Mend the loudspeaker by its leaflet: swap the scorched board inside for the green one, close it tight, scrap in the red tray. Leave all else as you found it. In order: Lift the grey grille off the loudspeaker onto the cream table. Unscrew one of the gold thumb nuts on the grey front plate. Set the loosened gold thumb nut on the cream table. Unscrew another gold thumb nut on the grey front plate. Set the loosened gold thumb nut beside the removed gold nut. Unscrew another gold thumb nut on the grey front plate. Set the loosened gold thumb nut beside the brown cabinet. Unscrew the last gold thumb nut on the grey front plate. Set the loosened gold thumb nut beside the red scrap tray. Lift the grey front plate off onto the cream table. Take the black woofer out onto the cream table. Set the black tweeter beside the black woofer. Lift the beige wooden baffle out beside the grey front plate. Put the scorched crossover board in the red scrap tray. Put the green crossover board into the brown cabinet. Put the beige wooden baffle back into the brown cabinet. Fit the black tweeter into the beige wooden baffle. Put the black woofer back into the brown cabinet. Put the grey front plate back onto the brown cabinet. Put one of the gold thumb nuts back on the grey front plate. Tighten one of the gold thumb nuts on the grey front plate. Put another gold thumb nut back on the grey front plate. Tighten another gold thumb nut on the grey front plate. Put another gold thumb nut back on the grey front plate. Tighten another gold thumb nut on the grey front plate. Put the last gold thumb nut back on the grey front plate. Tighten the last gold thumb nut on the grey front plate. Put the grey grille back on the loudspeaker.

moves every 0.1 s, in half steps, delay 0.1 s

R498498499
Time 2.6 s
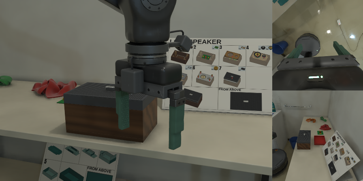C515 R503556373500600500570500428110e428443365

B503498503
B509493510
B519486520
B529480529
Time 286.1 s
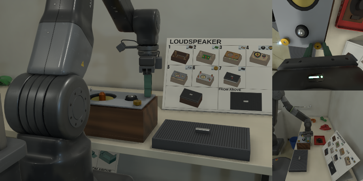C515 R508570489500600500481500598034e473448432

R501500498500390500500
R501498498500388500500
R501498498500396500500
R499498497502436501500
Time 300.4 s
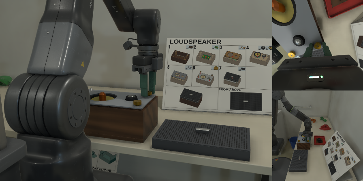C515 R509570489500600500531500595034e473448432

R498498499501390498500
R499498497500390500500
R499498497500390500500
R501498498500388500500
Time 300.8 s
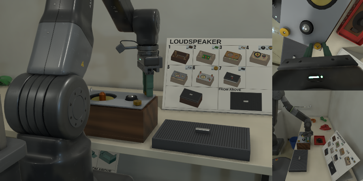C515 R509570489500600500461500592034e473448431

R499498497500396500500
R501500498500434500500
hold
hold
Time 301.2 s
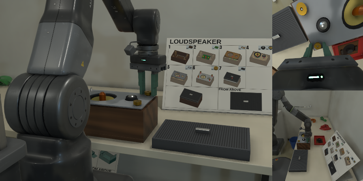C515 R509570489500600500416500554034e473448432

R498498499500500500466
hold
R499498497
hold
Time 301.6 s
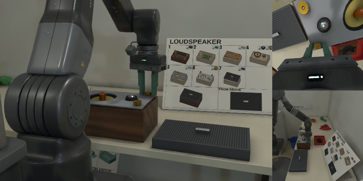C515 R509570489500600500416501554028e473448432

hold
hold
R499498497502508501500
R499498497502544501500
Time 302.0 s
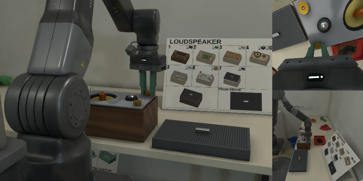C515 R509570489500600500417500556022e473448431

R499498497500582500500
R499498497500600500500
R499498497500602500500
R499498497500602500500
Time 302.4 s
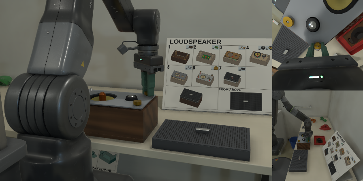C515 R509570489500600500478500598022e473448431

R499498497500604500500
R499498497500604500500
R499498497500602500500
R498498499500602500500
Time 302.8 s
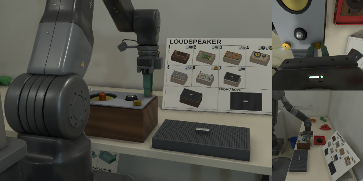C515 R509570489500600500544500590022e473448431

R500498500500604500500
R500498500500604500500
R500498500500604500500
R500498500500604500500
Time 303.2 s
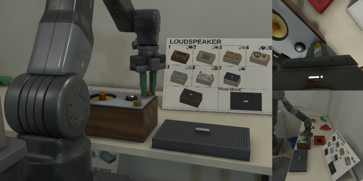C515 R509570489500600500597500525022e473448432

R500498500500604500500
R500498500500602500500
R500498500501602498500
R500498500501604498500
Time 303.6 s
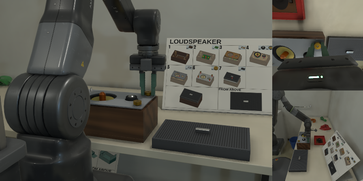C515 R509570489500600500591500460022e473448432

R501498498500604500500
R501498498500604500500
R501498498500604500500
R501498498500604500500
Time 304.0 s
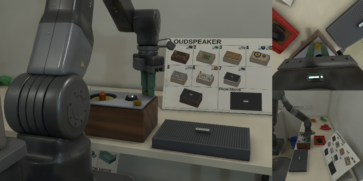C515 R508570489500600500530500404022e473448431

R501498498500598500514
R501498498500564500500
R499498497500526500500
hold
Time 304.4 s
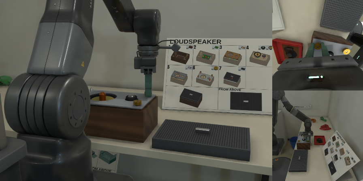C515 R509570489500600500493500400036e473448431

R498498499
hold
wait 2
R499474497500498500505
R494454500500494500500
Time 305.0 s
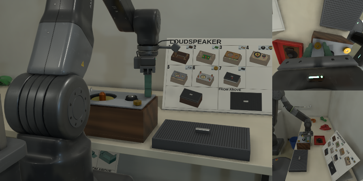C515 R509569489500600500493500400036e473448430

R468452507500482500500
R438464520500470500500
R418482528500464500497
R411494529500464500500
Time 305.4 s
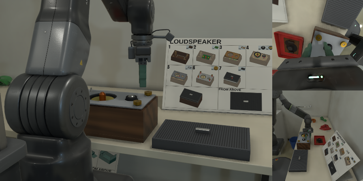C515 R500561492500600500508500400041e467445427

R408502531500464500500
R406502530500464500500
R406502530500464500500
R406500530502462501500
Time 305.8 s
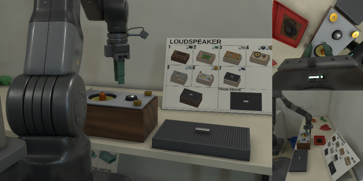C515 R477562500501600499538499407038e459446429

R408500531501462503500
R408500531499464502500
R408504531499464502500
R408504531502464501500
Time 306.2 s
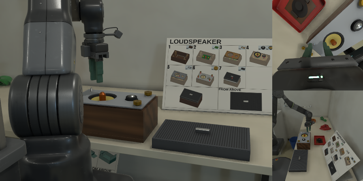C515 R457562507500600499562499422038e451448433

R411514528502464501500
R416526525499464502500
R433552520499464502500
R452574517502464501500
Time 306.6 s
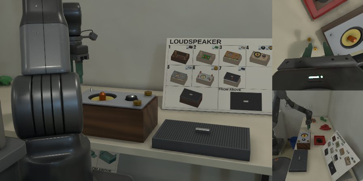C515 R440569513500600499581499441038e443453440

R464584512502464501500
R469580510500466500500
R475564506499472502500
R482544504501480503500
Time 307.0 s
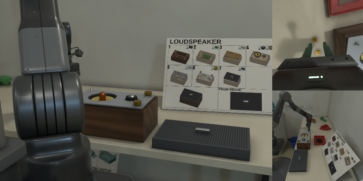C515 R433584515501600499592499460038e437461450

R491522501
hold
hold
hold
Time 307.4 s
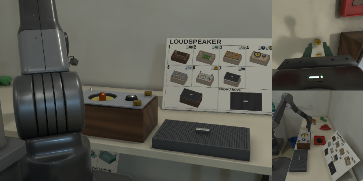C515 R431588516500600500594500466038e436463452

hold
hold
R503496497
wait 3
R501512498
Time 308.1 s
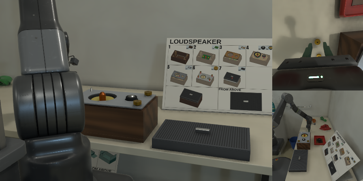C515 R432588516500600500594500466038e436463452

R499526496
R499532496
R501528496
R501522498
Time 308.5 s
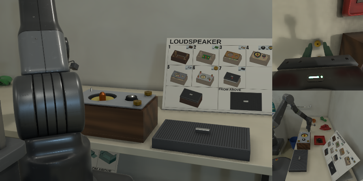C515 R431595516500600500594500466038e435466455

R501516498
R501508498
hold
hold
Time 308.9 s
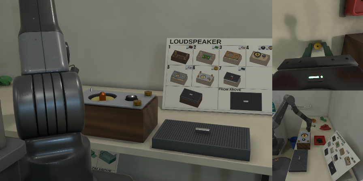C515 R431597516500600500594500466038e434467456

R501498498500500500462
hold
hold
hold
hold
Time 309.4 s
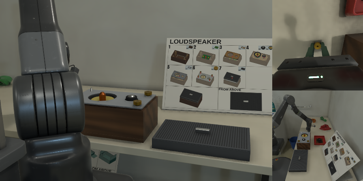C515 R431597516500600500594500466023e434467456

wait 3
R503480497500490500500
R503460497500480500500
R506450496500472500500
R510452495500466500500
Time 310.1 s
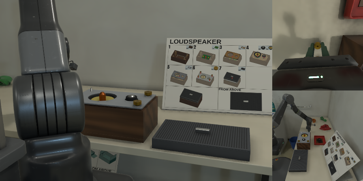C515 R432591515500600500598500478023e436464453

R515452495500462500500
R520452492500462500500
R522454491500464500500
R525456490500464500500
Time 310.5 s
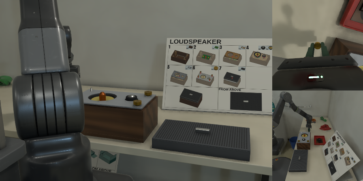C515 R436580514500600500600500510023e439458447

R527456489500462500500
R527454491500462500500
R525456490500464500500
R525458490500464500500
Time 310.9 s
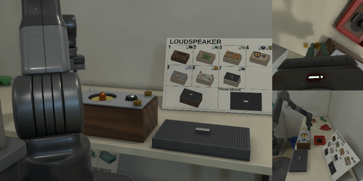C515 R442571512500600500593500537023e443454441

R527458489500462500500
R530460487501462498500
R535466485501464498500
R540474485500464500500
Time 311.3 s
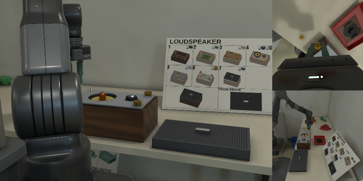C515 R447564510500600500581500558023e447450436

R544480484500464500500
R546488485500464500500
R543492486500466500500
R537494486500470500500
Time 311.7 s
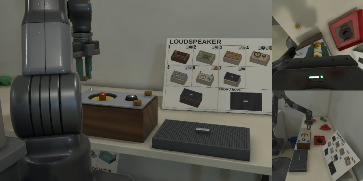C515 R458561507500600500561500579023e451448432

R522496491500482500500
hold
R501498498
hold
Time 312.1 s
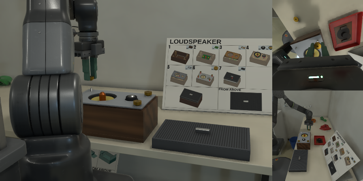C515 R459560506500600500556500583023e452448432

R501500498
R501516498
R503532497
R503530497
R501520498
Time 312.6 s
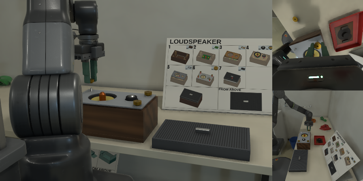C515 R460566506500600500557500582023e452449435

R501514498
R501512498
R501512498
R501512498
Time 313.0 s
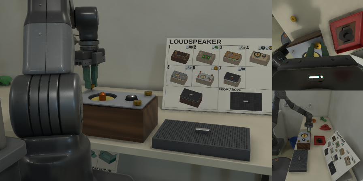C515 R460569507500600500557500582023e452450436

hold
R501502498
hold
hold
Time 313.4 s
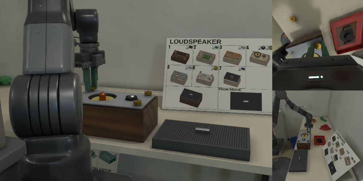C515 R460570506500600500557500582023e452450437

R501502498500546500500
R501502498500592500500
R501502498500610500500
R501502498500612500500
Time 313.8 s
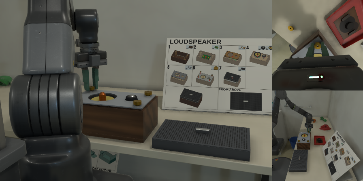C515 R460570506500600500594500533022e452450437

R501502498500614500500
R501502498500614500500
R501500498500612500500
R501500498500612500500
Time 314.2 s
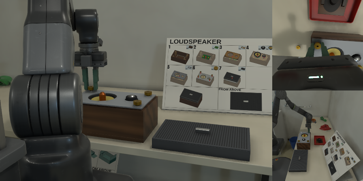C515 R460570506500600500593500462022e452450437

R501500498500614500500
R501500498500612500500
R501500498500612500500
R501500498500612500500
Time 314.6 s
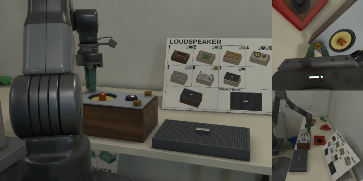C515 R459570507500600500534500406022e452450437

R501500498500612500500
R501500498500612500500
R501500496500612500500
R501500496500612500500
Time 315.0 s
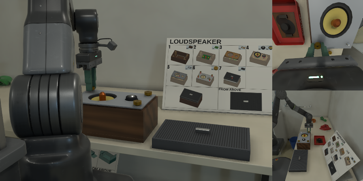C515 R459570507500600500454500411022e452450437

R501500496500612500500
R501500496500604500515
R501500496500566500512
hold
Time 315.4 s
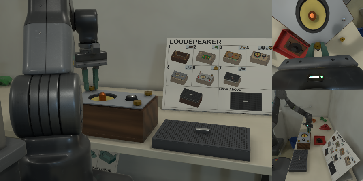C515 R460570506500600500407500463037e452450437

hold
R501498498500492500500
R501498498500454500500
R501498498500414500500
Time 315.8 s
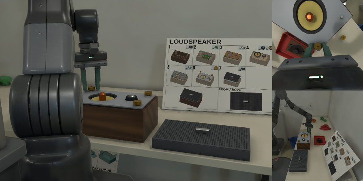C515 R460570506500600500418500443034e452450437

R501498498500394500500
R501500498500388500500
R501500498500388500500
R501498498500390500500
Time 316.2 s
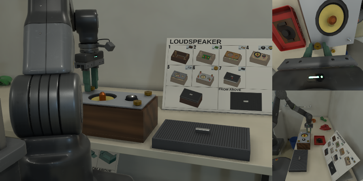C515 R460570506500600500486500401034e452450437

R501498498500390500500
R501498498500388500500
R501498498500388500500
R501498498500390500500
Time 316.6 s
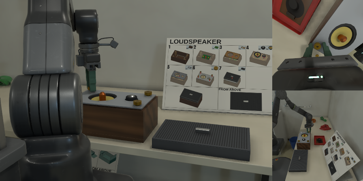C515 R460570506500600500555500416034e452450437

R501498498500390500500
R499498497500390500500
R499498497500390500500
R501500498500388500500
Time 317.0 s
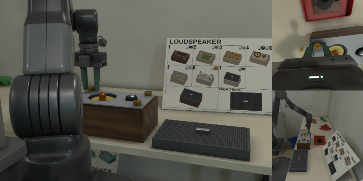C515 R460570506500600500598500483034e452450437

R501500498500388500500
R501498498500390500500
R501498498500390500500
R501498498500388500500
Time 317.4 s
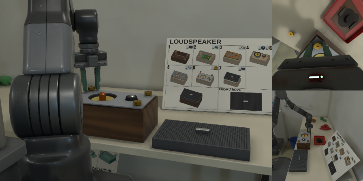C515 R460570507500600500580500560034e452450437

R501498498500388500500
R501498498500390500500
R501500498500390500500
R501500498500390500500
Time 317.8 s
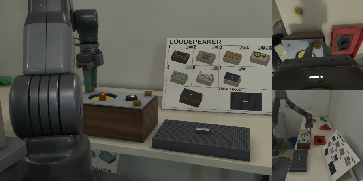C515 R460570507500600500499500600034e452450437

R501498498500390500500
R501498498502388501500
R501498498502388501500
R501498496500390500500
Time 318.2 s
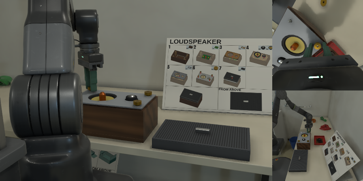C515 R460570507500600500433500575034e452450437

R501498498500390500500
R501498498500396500500
R501498498500434500500
hold
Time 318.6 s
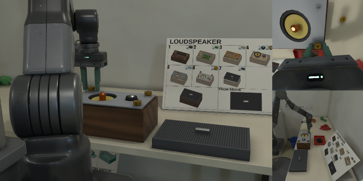C515 R460570506500600500401500516034e452450437

hold
R501500498502500501466
hold
R501498498500500500500
